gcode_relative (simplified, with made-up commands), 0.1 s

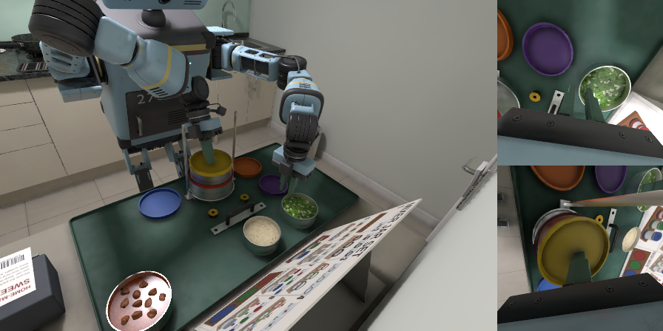R 410 5 122, 43 1 -90, 84 36 41, 0. L 604 157 79, 1 1 -100, 98 19 1, 18. Base. Camera 953 -312 572, -60 53 -59, 61 79 9

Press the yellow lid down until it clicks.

T1 G91 G1 X0.0 Y0.3 Z5.2
